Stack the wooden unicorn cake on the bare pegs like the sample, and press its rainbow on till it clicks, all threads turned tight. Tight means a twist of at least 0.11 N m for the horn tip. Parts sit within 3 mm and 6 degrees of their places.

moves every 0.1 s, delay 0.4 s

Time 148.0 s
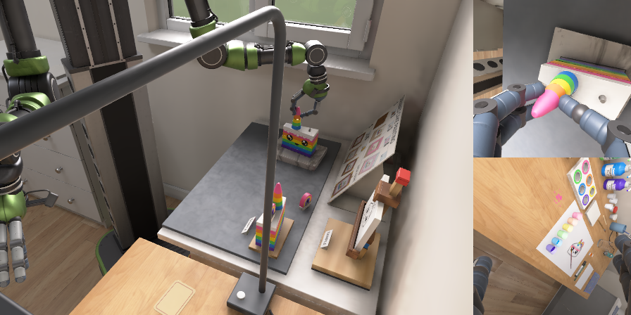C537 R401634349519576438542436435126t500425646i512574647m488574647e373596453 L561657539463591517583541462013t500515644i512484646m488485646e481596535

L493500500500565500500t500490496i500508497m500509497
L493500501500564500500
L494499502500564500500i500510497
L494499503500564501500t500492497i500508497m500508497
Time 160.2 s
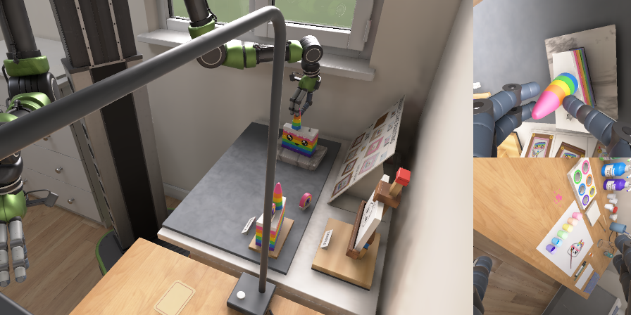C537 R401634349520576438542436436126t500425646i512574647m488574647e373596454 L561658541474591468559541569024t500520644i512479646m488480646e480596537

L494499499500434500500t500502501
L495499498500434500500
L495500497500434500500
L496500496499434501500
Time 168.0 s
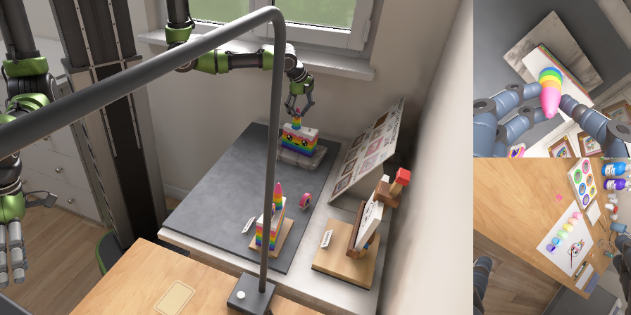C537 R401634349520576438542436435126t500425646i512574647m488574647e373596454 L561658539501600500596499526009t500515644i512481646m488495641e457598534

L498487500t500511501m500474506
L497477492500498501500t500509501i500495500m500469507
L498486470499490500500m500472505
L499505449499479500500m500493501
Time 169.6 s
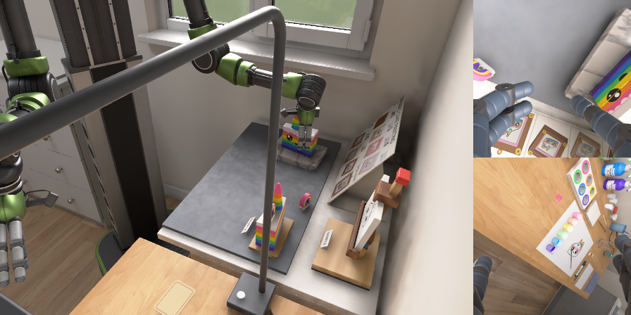C537 R401634349519576438542436435126t500425646i512574647m488574647e373596454 L560667501502600497503503600040t500529645i512472646m488471646e482595523

L499508480494443501500
L500508480495442505500
L500507480497442507500
L500507481498442508500
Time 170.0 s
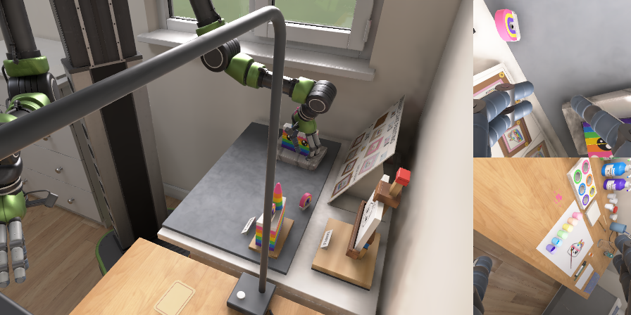C537 R401634349519576438542436435126t500425646i512574647m488574647e373596454 L560671491511599494436512576040t500529645i512472646m488472646e489592519

L500507481499442507500
L500507482499442505500
L499507483500442503500
L498507483500442501500
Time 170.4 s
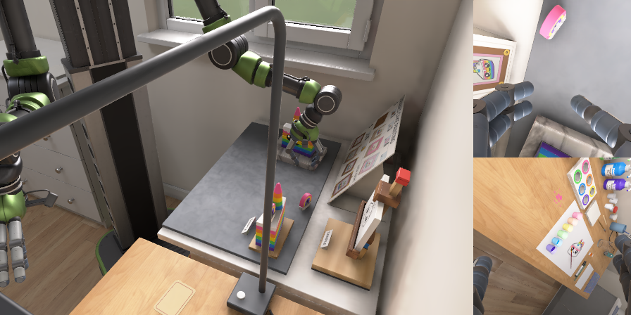C537 R401634349520576438542436435126t500425646i512574647m488574647e373596454 L560674484511599497402512514040t500529645i512472646m488472646e496589517

L498506483500441500500
L498506484500441500500
L499506484499441499500
L499506485500442499500
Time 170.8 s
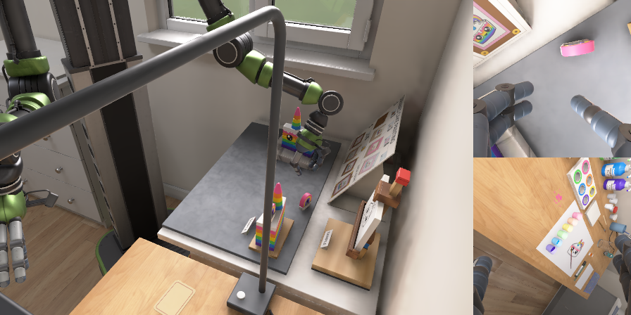C537 R401634349519576438542436435126t500425646i512574647m488574647e373596454 L560677477505600502417505445040t500529645i512472646m488472646e498588517

L499506485500443499500
L500506486500445499500
L499506487500450498500
L499506489500457498500
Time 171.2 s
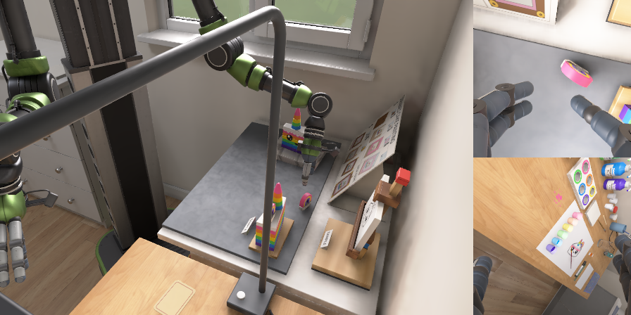C537 R401634349519576438542436435126t500425646i512574647m488574647e373596454 L560679471500600506476506403040t500529645i512472646m488472646e491591519

L499509491499467499500
L499511493499476499500
L500508496499486500500
L499504499500494500500
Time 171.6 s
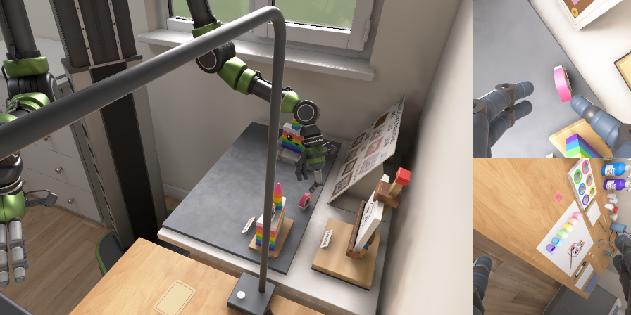C537 R401634349519576438542436435126t500425646i512574647m488574647e373596454 L560682465497600506544507410040t500529645i512472646m488472646e484593519

hold
L499499501
hold
hold
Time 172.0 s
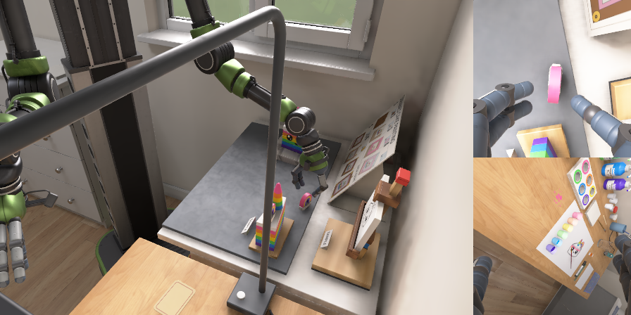C537 R401634349520576438542436435126t500425646i512574647m488574647e373596454 L559686462496600504571506430040t500529645i512472646m488472646e484593517

hold
hold
L500500501
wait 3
L499507501t500496500i500504500m500504500
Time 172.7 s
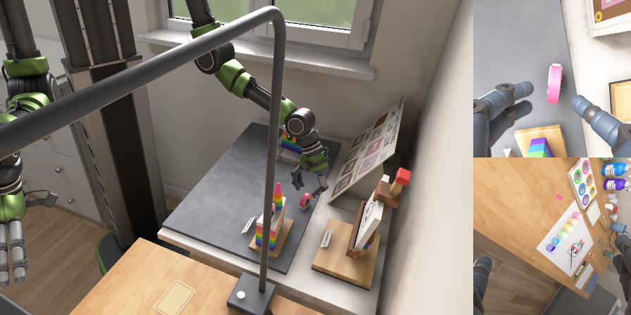C537 R401634349520576438542436435126t500425646i512574647m488574647e373596454 L559686462496600504572506431040t500529645i512472646m488472646e484593517

L499514501500501500500t500493500i500507500m500507500
L500517501t500491498i500507499m500506499
L500514500t500498500i500502500m500502500
Lt500496500i500504500m500504500
L499503500i500504501
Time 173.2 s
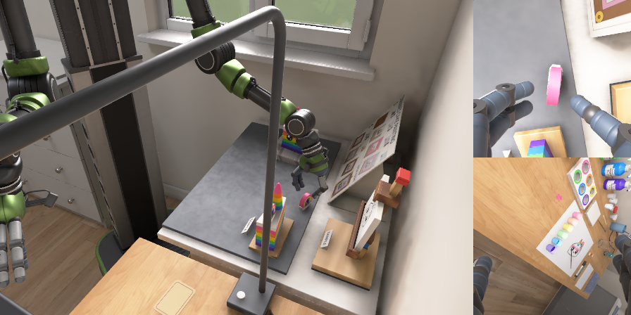C537 R401634349520576438542436435126t500425646i512574647m488574647e373596454 L559687462496600504572506431037t500527645i512474646m488473646e485593517

L499500501m500504500
Lt500493498i500506499m500506499
Lt500481492i500515494m500515495
Lt500497501i500504500m500504501
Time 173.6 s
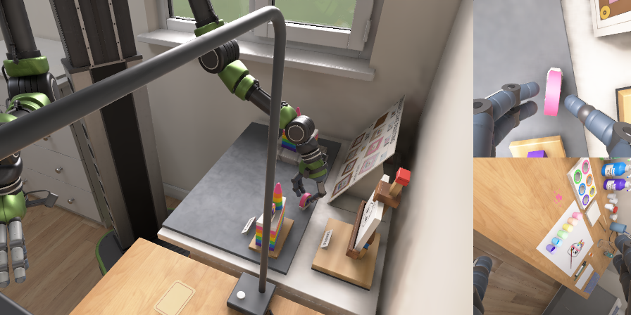C537 R401634349519576438542436435126t500425646i512574647m488574647e373596454 L560692462496600504571506430026t500521645i512479646m488478646e488591515

Lt500504502i500498501m500498501
Lt500492497i500508497m500507497
Lt500478488i500519492m500518492
Lt500469481i500526487m500526488
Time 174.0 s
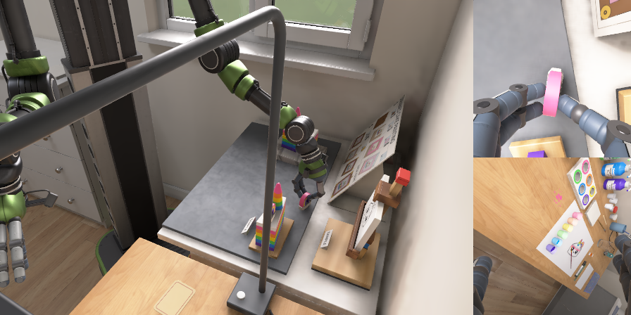C537 R401634349520576438542436435126t500425646i512574647m488574647e373596454 L560692462496600504571506430009t500512643i512486645m488485645e488591515

L499498501t500472483m500524489
L499493501500501500500t500473484
L500478502500505500500
L501461505500511500500
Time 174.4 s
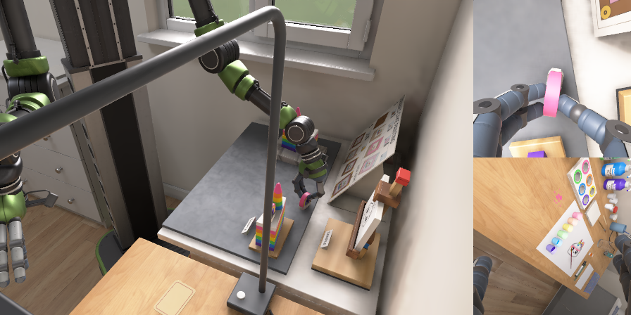C537 R401634349519576438542436435126t500425646i512574647m488574647e373596454 L560692462496600504571506430008t500512643i512487645m488487645e488591515

L503446519500521500500
L505441535500530500500
L508449554500536500500
L511462568500538501500
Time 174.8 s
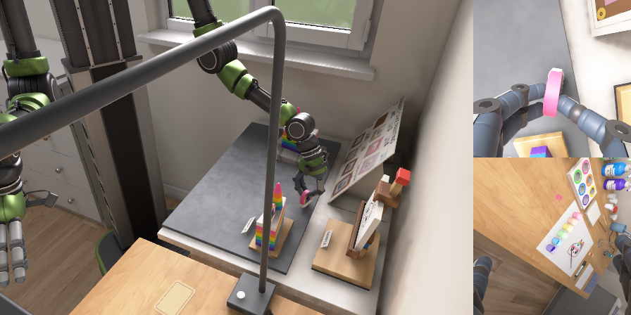C537 R401634349519576438542436435126t500425646i512574647m488574647e373596454 L560688463496600504569506428007t500512643i512487645m488487645e486592516

L513473578500539501500
L514479581500539501500
L514481581500539500500
L514481581500538500500
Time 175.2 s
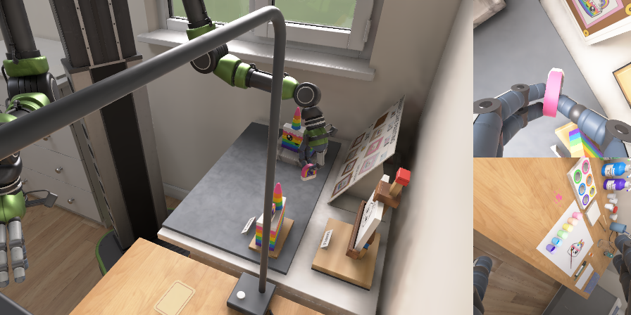C537 R401634349520576438542436435126t500425646i512574647m488574647e373596454 L562669476498600506538506408007t500512643i512487645m488487645e479595524

L513482576500536501500
L511485570501532501500
L508492557501525501500
L506498543501518501500
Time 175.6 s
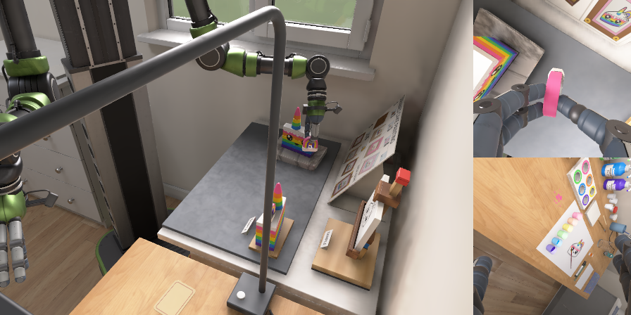C537 R401634349520576438542436435126t500425646i512574647m488574647e373596454 L567661505501600506490506401007t500512643i512487645m488487645e482595530

L503501525501510501500
hold
hold
hold
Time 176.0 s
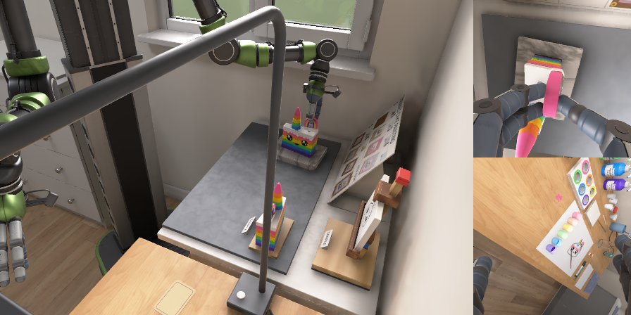C537 R401634349520576438542436436126t500425646i512574647m488574647e373596454 L571657528503600505455506411007t500512643i512487645m488487645e491593536

hold
Lt500474485i500525487m500524488
hold
L499501499503500499500
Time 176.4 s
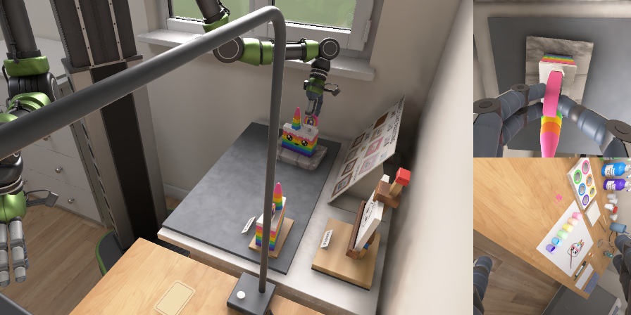C537 R401634349519576438542436435126t500425646i512574647m488574647e373596453 L572657533503600505449506414007t500512643i512487645m488487645e494591537

L499502498505499498500
L499505498505499498500
L499506499503499499500
L498507499
L499506500
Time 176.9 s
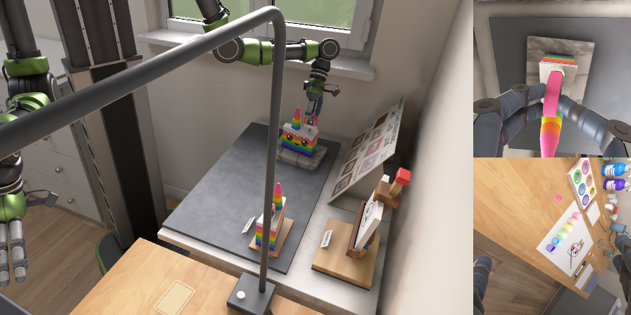C537 R401634349519576438542436436126t500425646i512574647m488574647e373596454 L572657532503600507449508414007t500512643i512488645m488487645e494591537

L499504501
L499502501
L499501501
hold
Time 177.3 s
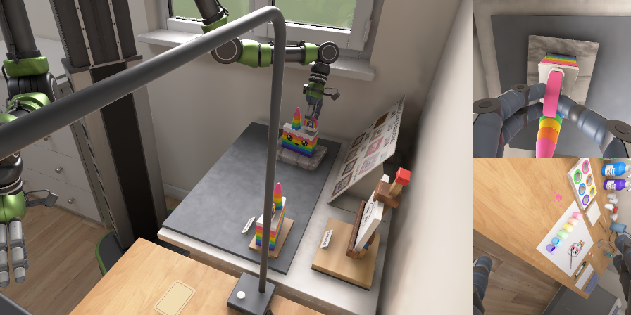C537 R401634349519576438542436435126t500425646i512574647m488574647e373596453 L572660532504599511451512414007t500512643i512488645m488487645e493592536

hold
hold
L499502500
L499505500
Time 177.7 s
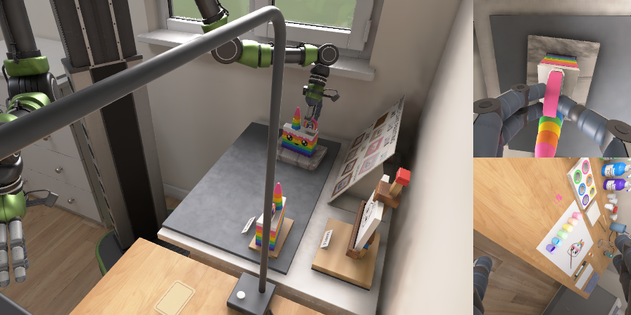C537 R401634349519576438542436436126t500425646i512574647m488574647e373596454 L572661532504599511451512414007t500512643i512488645m488487645e493592536

L499508500
L499511501
L499513501t500475486
L499515501t500473484i500524488m500523489
L499515501
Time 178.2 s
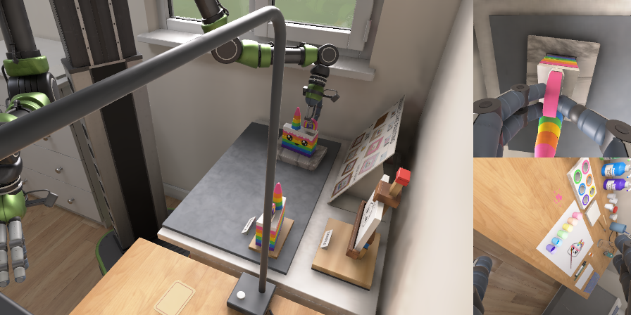C537 R401634349520576438542436436126t500425646i512574647m488574647e373596453 L572661532505599511451512414007t500512642i512488645m488487645e493592536

L499516501
hold
hold
L500511502
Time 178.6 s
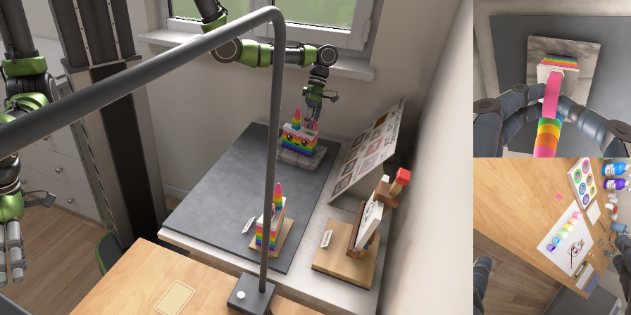C537 R400634349520576438542436435126t500425646i512574647m488574647e373596453 L572662532505599511451512414007t500511642i512487645m488487645e493591536

L500508502
L500505502
L500504502
L500503502
hold
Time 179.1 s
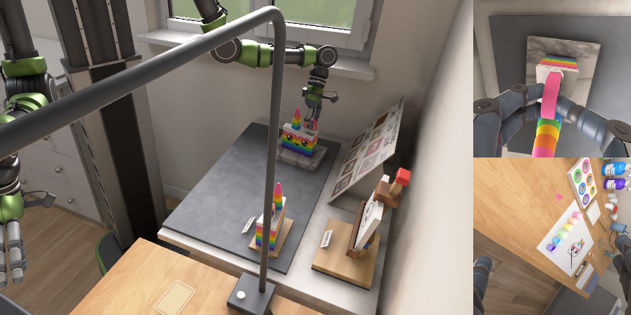C537 R400634349520576438542436435126t500425646i512574647m488574647e373596453 L572662532505599511451512414007t500510641i512486645m488486645e493592536

hold
hold
L500502501t500479489i500521491m500521491
L500501501t500484493i500517494m500516494
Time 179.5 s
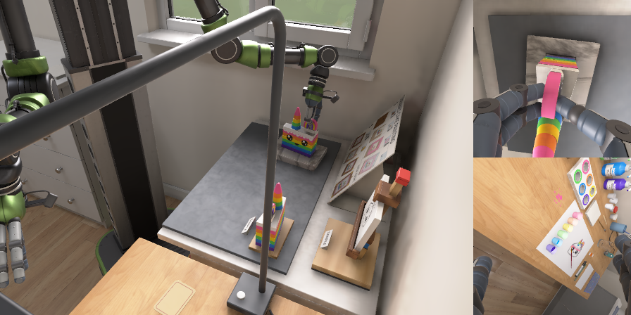C537 R401634349520576438542436435126t500425646i512574647m488574647e373596453 L572662532505599511450512414007t500510641i512486645m488486645e493592536

L500500501t500490496i500512496m500512496
Lt500495499i500508498m500507498
Lt500496500i500506499m500505499
Lt500498500i500505499m500504499
Lt500498500i500504499m500503499
L499499501t500499500i500503499m500502499
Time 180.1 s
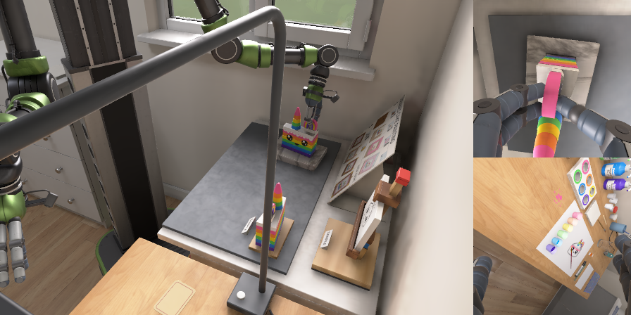C537 R401634349520576438542436435126t500425646i512574647m488574647e373596453 L572662532504599511450512414009t500511642i512486646m488485646e493592536

L500498501
L500496501t500499500i500502499
L500496501t500499500m500501500
L499496501t500499500i500501500
hold
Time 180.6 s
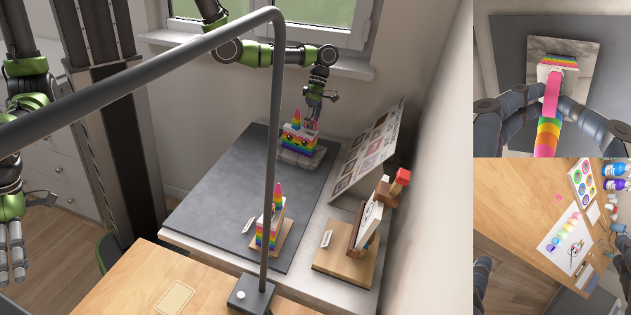C537 R401634349520576438542436435126t500425646i512574647m488574647e373596453 L572662532504599511451512414010t500513644i512486646m488485646e493592536

hold
L499498500
hold
hold
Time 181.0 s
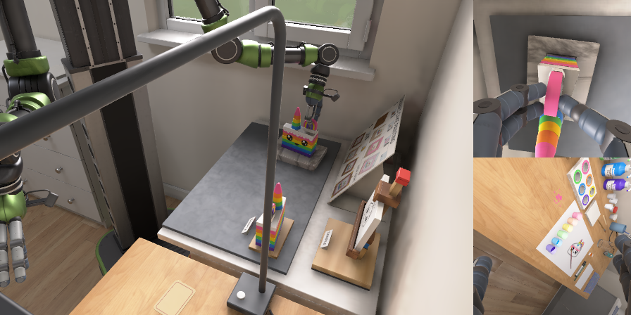C537 R401634349519576438542436435126t500425646i512574647m488574647e373596453 L572661532504599511451512414012t500515645i512486646m488485646e493592536

Lm500500501
hold
Lm500501500
Lm500502499
L499499500
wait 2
Lt500499500i500501500m500501500
Lt500501500i500501500m500501500
Lt500502500i500498500m500498500
Lt500503500i500497500m500497500
L499498500t500504500i500495500m500495500
L499497500t500508500i500491500m500492500
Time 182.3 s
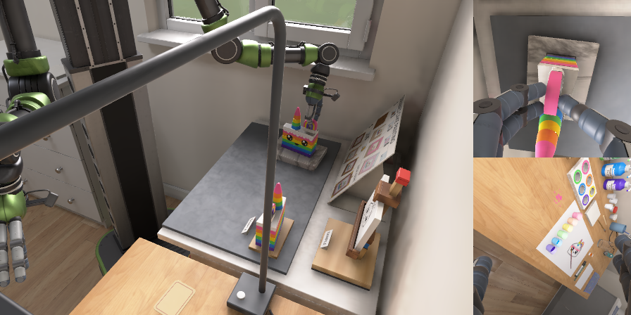C537 R401634349519576438542436436126t500425646i512574647m488574647e373596453 L572660532504599511451512414013t500515645i512485647m488485647e493592536

L498493501t500516501i500484500m500485500
L498487501
L499477501m500490500
L499468500500500498500t500505500
L498460500500500491500t500502500
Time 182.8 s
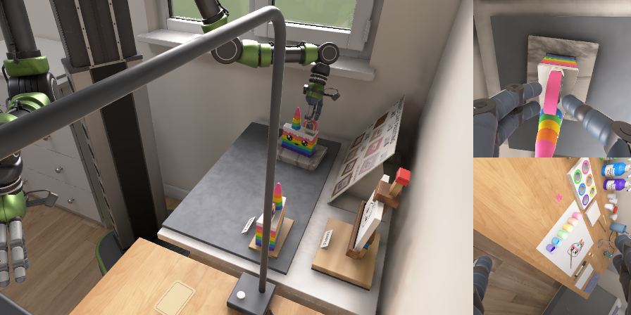C537 R401634349519576438542436435126t500425646i512574647m488574647e373596453 L572660532504599511451512414025t500521645i512479647m488479647e493592536

L496457500500500484500
L495460501500500481500
L496467501500500482500
L498480501500500488500
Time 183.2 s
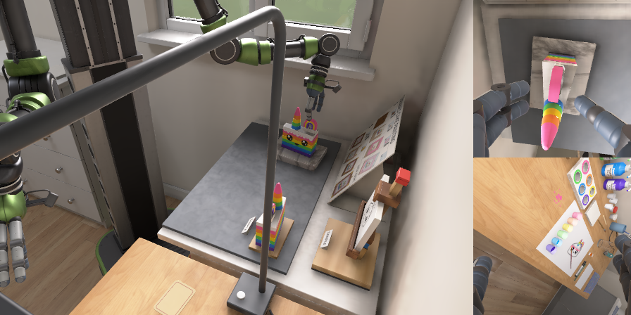C537 R401634349519576438542436436126t500425646i512574647m488574647e373596454 L572651532506599511451513414049t500533646i512467647m488467647e492592536

L499491500
hold
hold
hold
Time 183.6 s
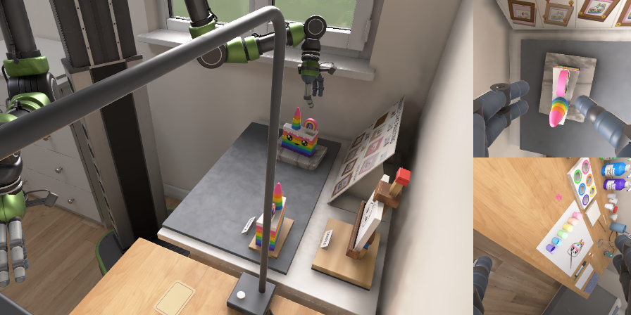C537 R401634349519576438542436435126t500425646i512574647m488574647e373596454 L572638532528595511455523414050t500534646i512467647m488467647e481596536

hold
hold
hold
hold
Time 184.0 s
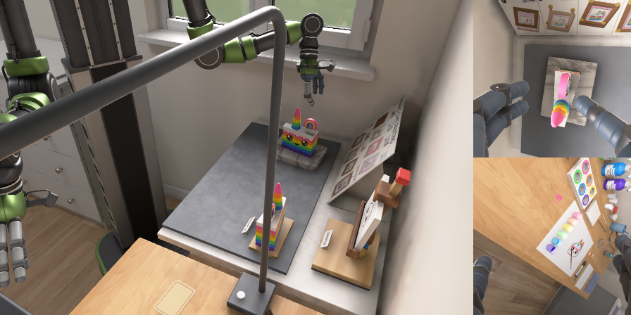C537 R401634349519576438542436435126t500425646i512574647m488574647e373596453 L572637532530595511455524414050t500534646i512467647m488467647e478596536

L499500501
hold
hold
hold
hold
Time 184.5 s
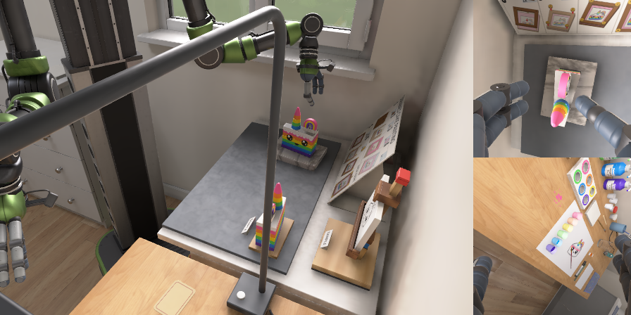C537 R401634349520576438542436435126t500425646i512574647m488574647e373596453 L572637532530595511455524414050t500534646i512467647m488467647e478596536

hold
hold
hold
hold
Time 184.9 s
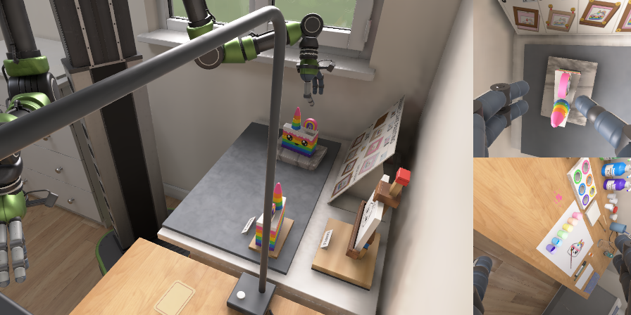C537 R401634349519576438542436435126t500425646i512574647m488574647e373596453 L572637532530595511455524414050t500534646i512467647m488467647e478596536

hold
hold
hold
hold
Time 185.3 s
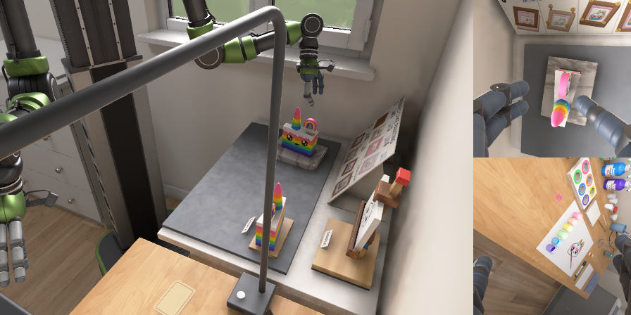C537 R401634349519576438542436435126t500425646i512574647m488574647e373596453 L572637532530595511455524414050t500534646i512467647m488467647e478596536

done
